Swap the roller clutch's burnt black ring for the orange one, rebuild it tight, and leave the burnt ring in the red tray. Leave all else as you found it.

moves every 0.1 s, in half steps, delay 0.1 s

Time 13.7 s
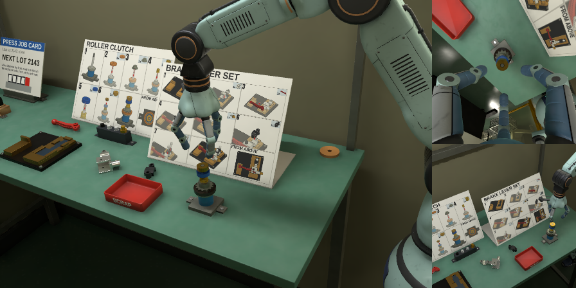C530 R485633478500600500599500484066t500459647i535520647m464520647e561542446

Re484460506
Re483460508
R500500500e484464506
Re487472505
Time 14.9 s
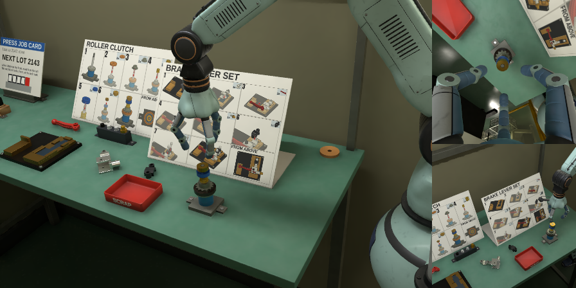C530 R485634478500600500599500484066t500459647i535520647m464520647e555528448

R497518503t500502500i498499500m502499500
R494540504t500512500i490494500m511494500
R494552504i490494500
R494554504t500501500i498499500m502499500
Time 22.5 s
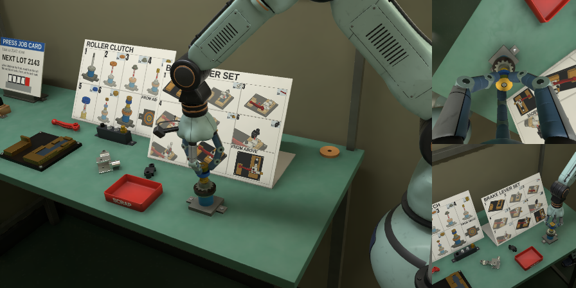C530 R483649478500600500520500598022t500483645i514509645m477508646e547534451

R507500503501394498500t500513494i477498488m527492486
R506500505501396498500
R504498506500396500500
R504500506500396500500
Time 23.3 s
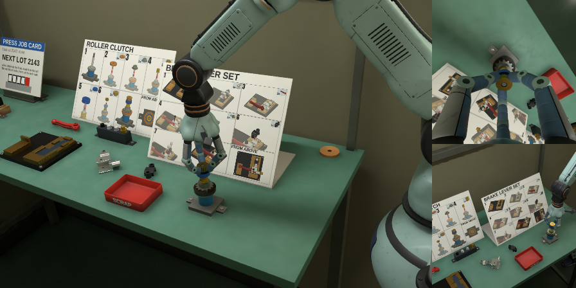C530 R484649478500600500402500519022t500483646i515509645m478509646e548533451

R495500506500396500500
R493500506500398500500
R493500506502396501500
R492500503501398503500t499511494m529492485
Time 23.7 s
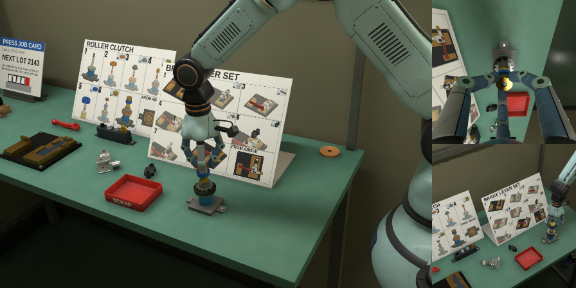C530 R485649478500600499417500444023t500483646i515509645m478509646e548533452

R491500500500398500500
R491500500500396500500
R492500498500396500500
R493498497502396501500
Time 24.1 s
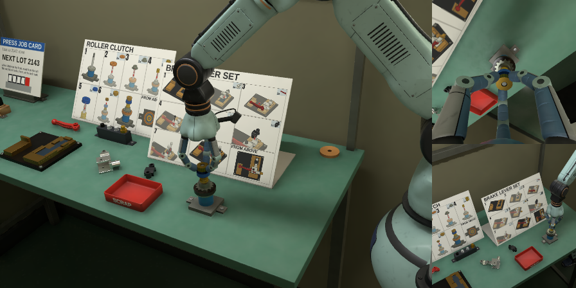C530 R485649479500600499481499402023t500483645i515508645m479509646e548534452

R494500495500398500500t499511495i477498489m528492485
R494500495500398500500
R494500493500396500500
R497500492500404500500
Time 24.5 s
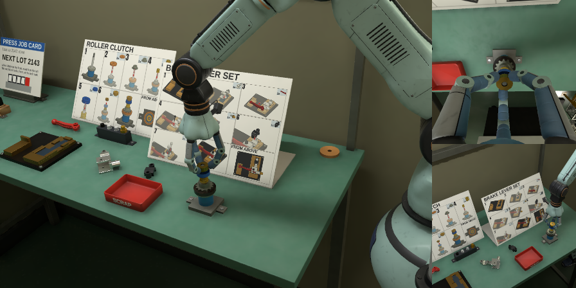C530 R484648480500600500555500416023t500483645i516508645m480510646e548534452

R499500493500440500500
R499500493500478500500
Rt499510495
Rt499510496
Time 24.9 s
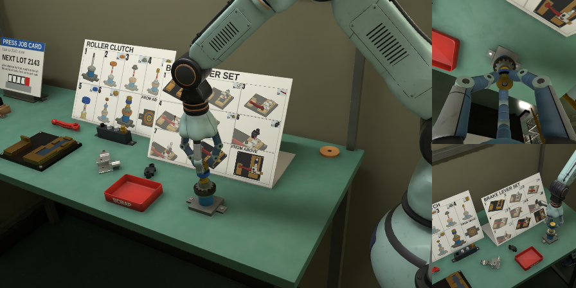C530 R484648479500600500581500442023t500483645i517508646m480511646e548534452

R501500498500500500500t499510496
Rt499510496
Rt499510495
Rt499510495
R500500500t499510495m528491485
Rt498510496
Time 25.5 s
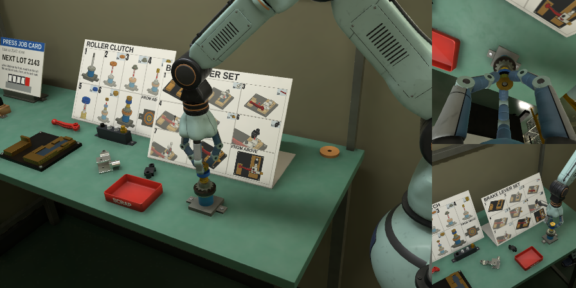C530 R484648480500600500581500442022t500484645i516508646m480511646e548534452

Rt498509496i477498489
Rt498509496
Rt498509495i479496489m526489485
R502500496t499504498i490498496m514495494
R502500492500502500500t500499500i500501500m500500501
R502500492499504502500t500498500i502502500m498502500
R501500494497506501500t500497500i503504500m496503500
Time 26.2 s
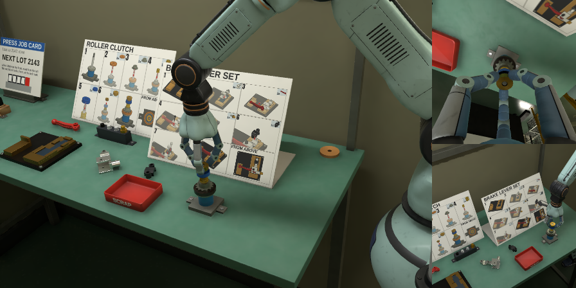C530 R484648479500600500581500441025t500481646i519507646m479511647e548534452

R502500496498516499500t500497500m496503500
R501500498500530500500m499501500
R501500498500554500500t500499499m501499500
R501500498500584500500
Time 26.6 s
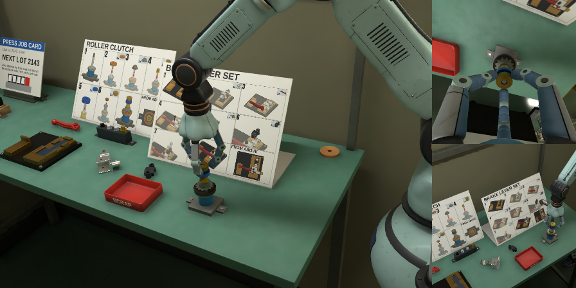C530 R484648479500600500569500427032t500478646i521511646m476514647e548533451

R500502500500600500500
R500500500500604500500t500501500
R500500500500606500500
R500500500500604500500
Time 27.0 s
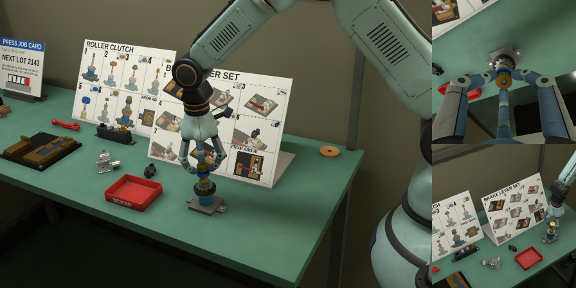C530 R484648479500600500500500400032t500477646i521511646m477512646e548533451

R500500500497604501500
R500500500497606501500
R500500500500604500500
R500500500500606500500
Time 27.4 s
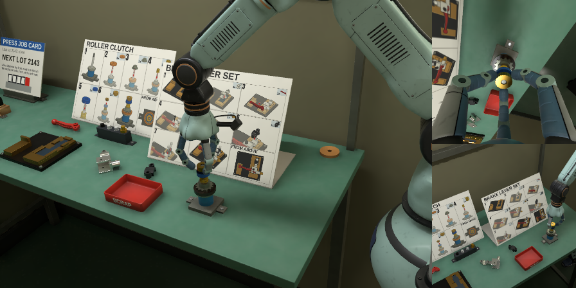C530 R484648479499600500429499430032t500478646i521511646m478512646e548533452

R500500500500606500500
R500500500500606500500
R500500500500604500500
R500500500499604502500
